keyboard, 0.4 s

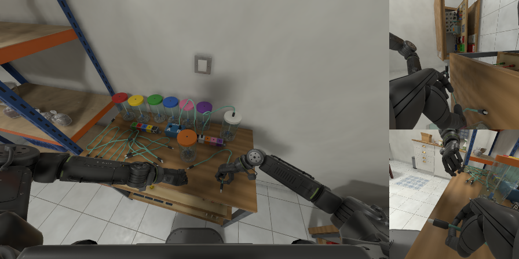R 126 619 212, -18 88 -44, -92 0 38, 0, tips 15 31 90, 16 45 92, 6 37 55, -8 34 50, -18 34 45. L -60 581 237, 35 70 62, -87 0 50, 16, tips 14 -20 90, 14 -59 91, 5 -37 62, -8 -34 55, -18 -33 50. Base. Head 0 49. Camera 673, 0 75 66, 100 0 0

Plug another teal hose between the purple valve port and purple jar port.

R> d1 r90 k1 e1 j1 thumb 1 4 -6 index 1 -3 -6 middle 0 1 -2 ring 0 1 -2 little 0 0 -1 L> x1
